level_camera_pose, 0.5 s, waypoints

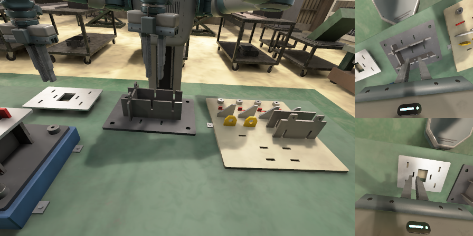R -434 267 561, 0 100 0, 100 0 0, 13. L -59 211 512, 0 100 0, 97 0 -25, 28. Camera 358, 4 60 80, 100 -6 0
R391567390500600500600500500013 L485553378500600500597500475028

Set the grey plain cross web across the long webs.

L537555372500600500566500425028
